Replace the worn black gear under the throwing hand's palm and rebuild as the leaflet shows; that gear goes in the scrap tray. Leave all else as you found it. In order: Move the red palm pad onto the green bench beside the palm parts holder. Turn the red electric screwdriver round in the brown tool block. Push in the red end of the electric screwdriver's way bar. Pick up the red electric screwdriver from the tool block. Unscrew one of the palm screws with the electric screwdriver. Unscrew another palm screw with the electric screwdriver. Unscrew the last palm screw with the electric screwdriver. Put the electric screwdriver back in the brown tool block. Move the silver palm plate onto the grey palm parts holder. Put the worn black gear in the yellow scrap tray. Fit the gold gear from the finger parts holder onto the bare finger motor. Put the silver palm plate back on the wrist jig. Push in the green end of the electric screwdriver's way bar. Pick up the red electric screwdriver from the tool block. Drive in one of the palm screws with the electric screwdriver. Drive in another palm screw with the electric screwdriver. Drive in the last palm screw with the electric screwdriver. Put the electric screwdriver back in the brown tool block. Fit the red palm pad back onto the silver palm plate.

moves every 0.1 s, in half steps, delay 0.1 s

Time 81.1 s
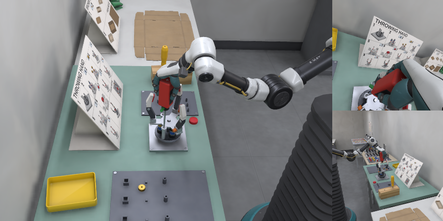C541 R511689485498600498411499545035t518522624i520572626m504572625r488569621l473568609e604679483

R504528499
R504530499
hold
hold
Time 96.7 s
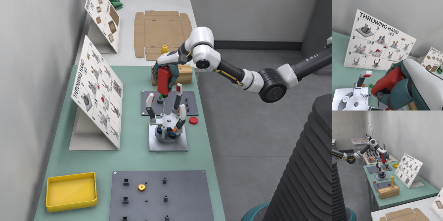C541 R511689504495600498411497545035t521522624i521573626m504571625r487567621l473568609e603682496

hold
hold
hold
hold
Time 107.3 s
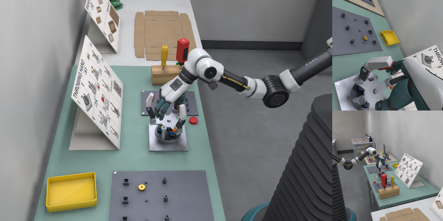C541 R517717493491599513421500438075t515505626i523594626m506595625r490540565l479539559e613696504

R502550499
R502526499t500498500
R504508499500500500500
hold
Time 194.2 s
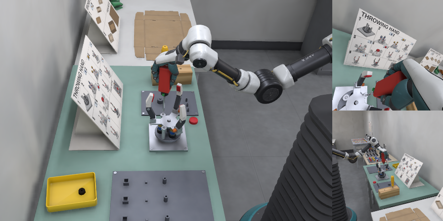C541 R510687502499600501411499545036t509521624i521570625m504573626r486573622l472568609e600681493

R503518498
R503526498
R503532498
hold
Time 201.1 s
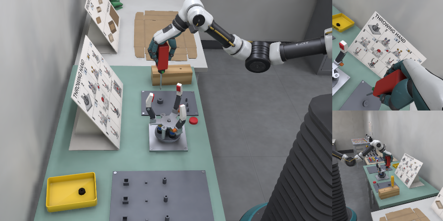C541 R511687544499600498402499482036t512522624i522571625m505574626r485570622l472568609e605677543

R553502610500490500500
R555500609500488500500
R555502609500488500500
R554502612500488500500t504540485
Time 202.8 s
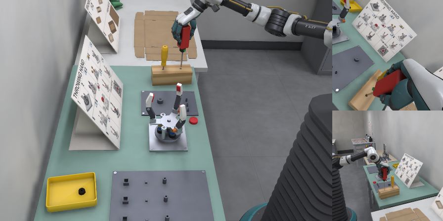C541 R533694594500600497406499466036t512522624i522571625m505574626r485570622l472568609e628661575

hold
hold
R505498496504502502500
R506502495505502504500
R506510495t505540484m499485496r503493498
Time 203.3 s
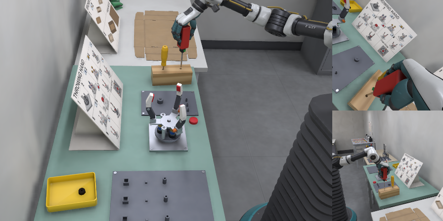C541 R533695594499600499406499466036t512522624i522571625m505574626r485570622l472568609e629661576

R505514496
R503528498
R503540498
R503556498
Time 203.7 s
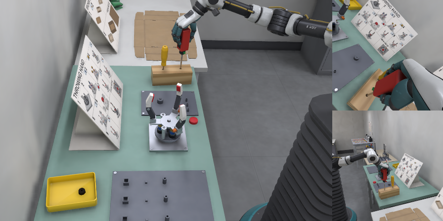C541 R533699594499600500406499466036t512522624i522571625m505574626r486570622l472568609e631663576

R503562498
R505554496
R505536496
R505512496
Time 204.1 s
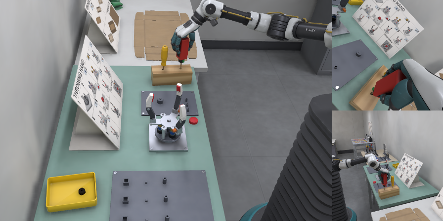C541 R533711594499600499406499466036t512522624i522571625m505574626r486570622l472568609e631667575

R505502496
hold
R503496498
hold
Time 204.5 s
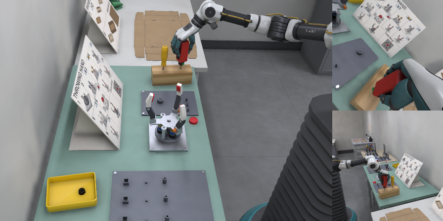C541 R533712594498600500406498466036t512522624i522571625m505574626r486570622l472568609e631667574

R503498498500502500500t502521494i499488497m500492498r501497499
Rt500500501i500499500m500499500r500499500
Rt500498500i500502500m500502500r500502500l500502500
Rt500497500i500505500m500505500r500505500l500505500
R503484498t501490499i500511500m500510500r501508500l501513500
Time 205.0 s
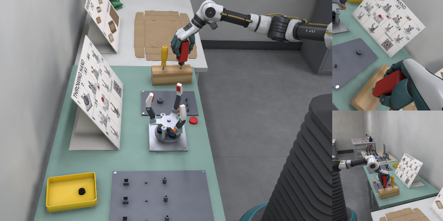C541 R533712594498600500406498467040t511519625i522572626m505575626r485570622l472568609e631667575

R503456498t503488500i499512500m499512499r501511500l500515500
R502422499t503493500i499506500m499505499r502510500
R502398496t502499500m499499499r502506500
R502396496t501502500r501502500l500502500
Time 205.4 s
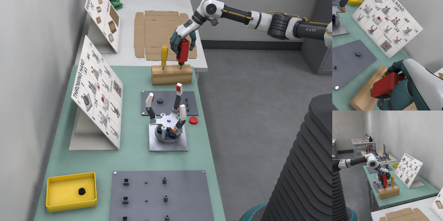C541 R533706594498600500406498467061t514509624i522584626m504586625r486581622l472583609e631665576

R503414498
R503446498m500499500
R503472498
hold
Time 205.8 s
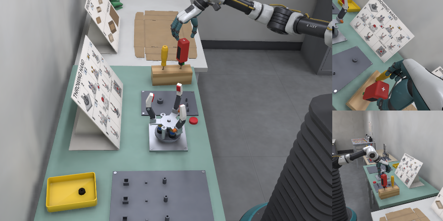C541 R533690594498600500406498467057t515511624i521583626m504583625r487583622l472585609e630659577

hold
hold
Ri499501500m500499500
Rt500495501i498507501m500489497r500493499l501498500
Rt500487501i496515500m501474482r501473488l503482499
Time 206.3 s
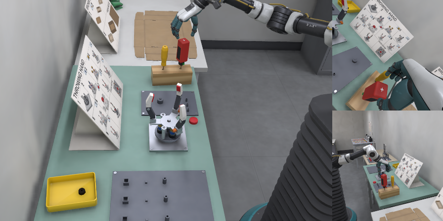C541 R533689594498600500406498467057t515510624i521585626m504580625r487582621l472585609e630659577

Rt500480499i495519498m502466464r502461469l506462485
Rt501482498i496515497m502473460r503465455l506456461
Rm501487471r501483458l504472456
Rt500495499r501496475l501492467
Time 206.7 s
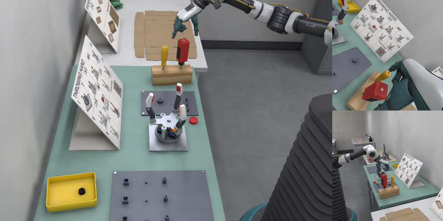C541 R533689594498600500406498467071t515489623i516604624m506544583r490540577l479537575e630659577

Rm500498493l500501488
Ri500501500m500500495r500501497l501500497
Rr500500499l501500498
Rr500500499
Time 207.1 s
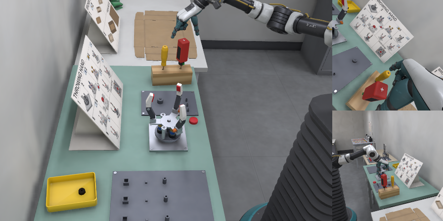C541 R533689594498600500406498467072t515487623i515606623m506543575r490540567l479538563e630659577

hold
hold
Rl500501499
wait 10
R500512476504500499500t500509502i499485502
R497528452508498497500t500512502i499482499
R496548424511498495500t500511501i500484496
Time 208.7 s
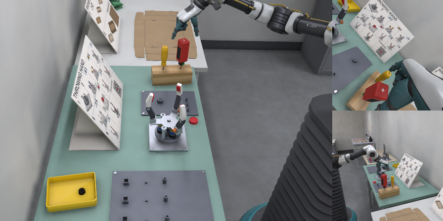C541 R533692590499600502406500467059t515495625i515593625m506544574r490540566l479539560e630661577

R497556411514498495500t500510498i500488486
R499566400516500495500t500509493i501491484
R501566400516500498500t500511487i500497492
R507568401514500499500t501511486i500499498
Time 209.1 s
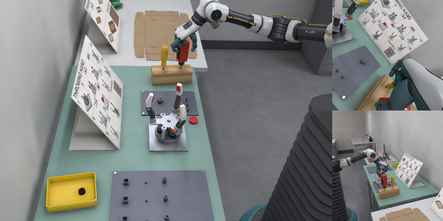C541 R532704573502599511406506467038t515508619i515579609m506544574r490540566l479539560e631672572

R511568403513500501500t500511498i501493497m500500499r500500499l500500499
R515570405512502503500t500499501i501498497m501500500r500501500
R518568403512502506500t500501496i500500499r500500501
R524568404510502507500t500499494i499503500r500500501
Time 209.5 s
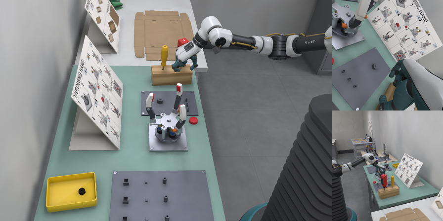C541 R534718556500598520406507468031t516514614i516577608m507544574r490541566l479539559e634688562

R526568404509502509500i500501500l500500501
R529568404509504509500t500500497
R530566406509504509500m499500500
R533562409509504509500
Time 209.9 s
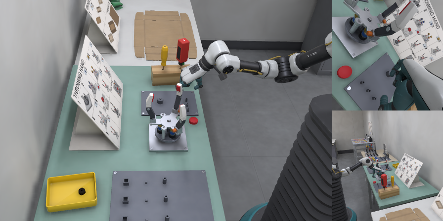C541 R539731538495597525405503470031t516515607i516578608m507544574r490540566l478539560e640705545

R531558413508502507500
R525546430506502505500
R519534449505502504500
R513516473
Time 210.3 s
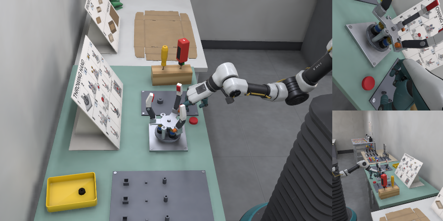C541 R544740525492595529404501472030t516515607i516578608m506544574r490540566l478539560e645713530

R506506488501500502500
hold
hold
hold
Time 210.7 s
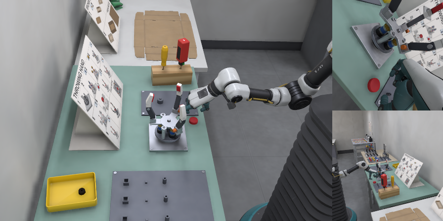C541 R545742523492595530404500472030t516515607i516578608m506544574r490540566l478539560e648715525

hold
hold
R499496498
R497498500
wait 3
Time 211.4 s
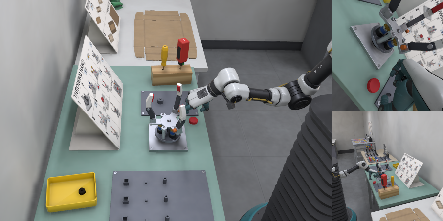C541 R544742523492595530404500472030t516515607i516578608m506544574r490540566l478539560e647715525

R502514496500514500500
R504532495500524500500
R505548494500524500500
R502550496501514502500
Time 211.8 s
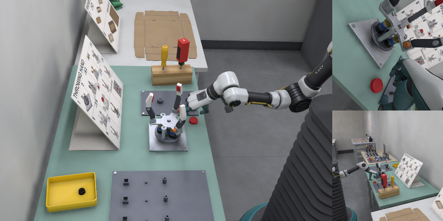C541 R544746523495595530402500481030t516515607i516578608m506544574r490540566l478539560e647715522

R503542498
R502530499
hold
R502504499
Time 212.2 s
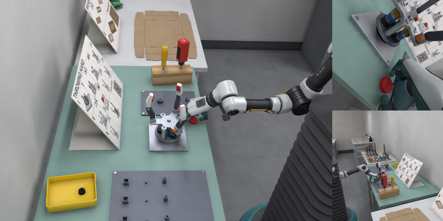C541 R545754523495595530401500485030t516515607i516578608m506544574r490540566l478539560e649716519

hold
hold
Rt500505500i500495500
hold
Ri501495500
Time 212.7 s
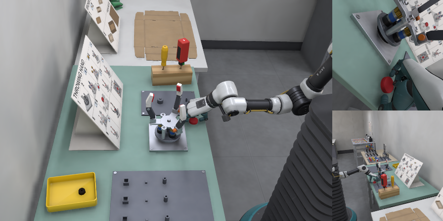C541 R545754523495595530401500485025t516519607i516575608m506544574r490540566l478539560e649716519

Rt501504500i501495500
Ri501495500
Ri501495500
Rt500500499i500497499r500500499l501500499
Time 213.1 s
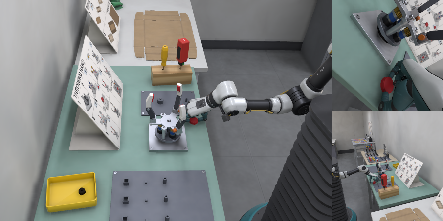C541 R545754523495595530401500485020t517522607i517570608m506544574r490540566l478539560e649716519

Rt500506497i501492496m500500498r500500497l501500498
Rt501513496i502488494m501500497l501500497
Rt501515495i502487494r500500497
Rt502516495i503485494m500500497r500500497l501500497
Rm500500497r500500497
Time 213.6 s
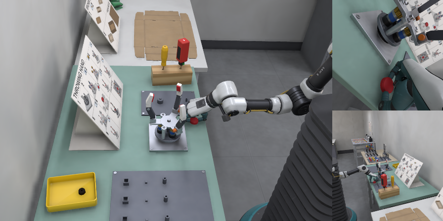C541 R545754523495595530401500485018t517523606i517568607m507544571r490540563l479539557e649716519

Rt501515495i503484494m500500497r500500497l500500498
Rm500500497r500500497l500500498
hold
R500494497m500500497r500501497l500501498
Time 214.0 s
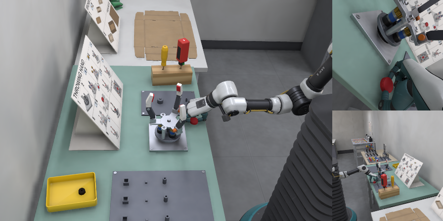C541 R545754523495595530401500485017t517524607i518568608m506544568r490540560l479539554e649716519

R500476497
R500452497i502485492m500500497l500501498
R501422494
R503400488501496502500m500501498r499501499l500501499
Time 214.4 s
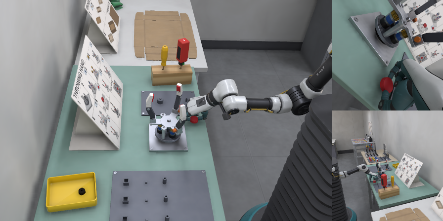C541 R545749523495595530401500485017t517524607i517568608m506544564r490541557l479540552e648716520

R504386475502492506500
R506384464500488507500
R501384454500486507500r500501499l500501499
R495388449502486506500
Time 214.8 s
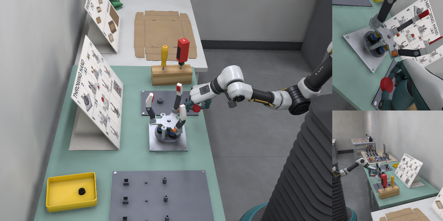C541 R545728518490595530402496480017t517524607i517568608m506545563r490542557l478541551e644715516

R482392444502484506500
R468396442501484504500
R452402444501482502500
R438410449499482498500
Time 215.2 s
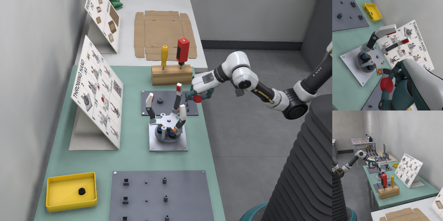C541 R541708508483594530405493470017t517524607i517568608m506545563r490542556l478542551e631711505

R423420455499482496500
R412432460499482496500
R408456466498482494500
R413486469496482495500
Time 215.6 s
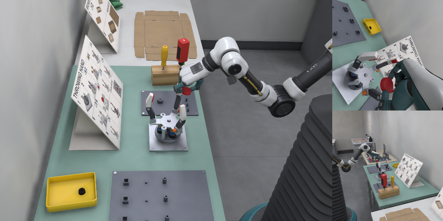C541 R528696500483594528408495460017t517524607i517568608m506545563r490542556l478542551e617701500

R443538482
R476586490
R500616497
R504618499
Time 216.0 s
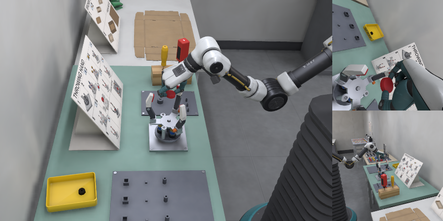C541 R515703496483595525412497453017t517524607i517568608m506545563r490542556l478542551e613698499

R506604501
R504588499
R503558498
R502534499
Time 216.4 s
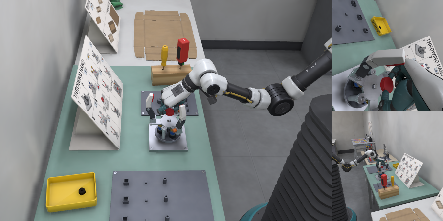C541 R516723496483595525412497453017t517524607i517568608m506545563r490542556l478542551e619703500

R502514499
hold
hold
hold
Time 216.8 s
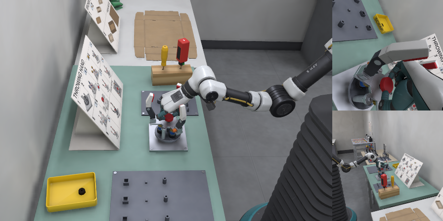C541 R515726496483595525412496453017t517524607i517568608m506545563r490542556l478542551e620703501

hold
R504498499500500497500
R506498498501498494500
R507500500500498493500
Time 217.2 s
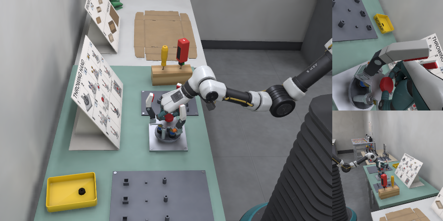C541 R516727496484595525412497453018t517524607i517569608m506545563r490542556l478542551e620703501

R506502498500500493500
R504508499
R503512498
R502516499
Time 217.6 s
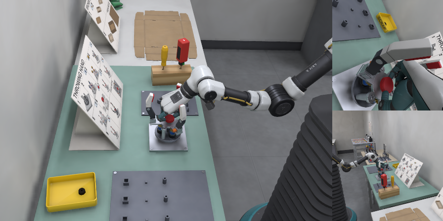C541 R516728496487596525412501453018t517524607i517569608m506545563r490542556l478542551e619703501

R504522499t499514495i503483492r500501500
R504524499
R504526499
R504526499
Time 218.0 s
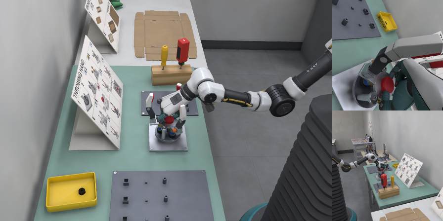C541 R516730496486596525412500453018t515524606i517570608m506545563r490543556l478542551e619703501

hold
Rt503515496i503483493
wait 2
R503510498
R503500498
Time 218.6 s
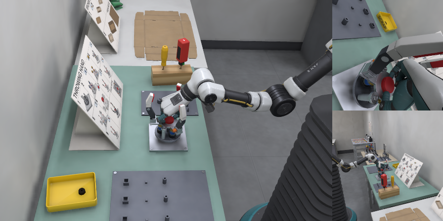C541 R516730497486596525412499453019t515523606i517570607m506545563r490543556l478542551e619703501

R503492498
R504486499
R504484499
hold
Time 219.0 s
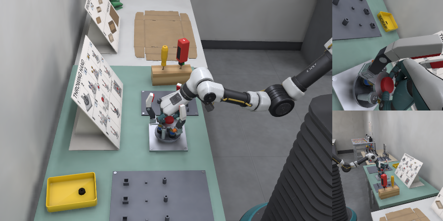C541 R516730496488596525412501453019t516523607i517570608m506545563r490543556l478542551e619703501

hold
hold
R504494499500500500500
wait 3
R504492499t501509496i502489495
R504490499501500502500t500502499i500498499
Rt500498500i500502500
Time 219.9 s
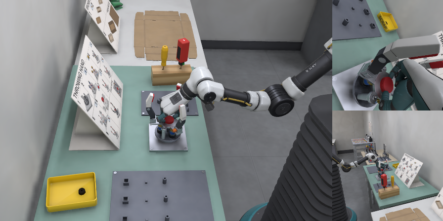C541 R516729497488596525412501452019t517524607i517570609m506545563r490543556l478542551e619703501

Rt499496501i499504500
Rt499492501i499508499m500500502r500499501l500499501
R502492499t499493500i499509498m500499505r500500503
R500470497i499505499m500500506r500499504l501498505
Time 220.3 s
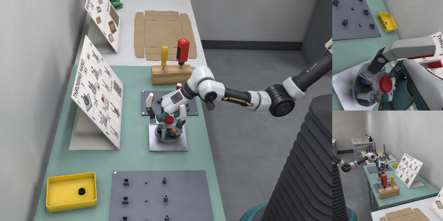C541 R517728497487596526412501453029t516517608i516578608m506545565r490542557l478541551e619703501

R500440497m500500506r500498507l501499504
R500406497i500499500m500500506r500499504l501499506
R502386499i500499500m500499505r500501503
R500372497i500499500r500500502l500499504
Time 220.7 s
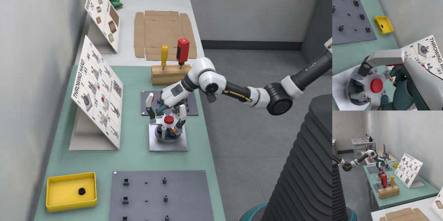C541 R516714496487596525412501453031t515516607i516579608m506544573r490541563l479540557e614699500

R502372499r500500502l500500502
R506374508l500500501
R512380523r500499501
R525398551r500499501
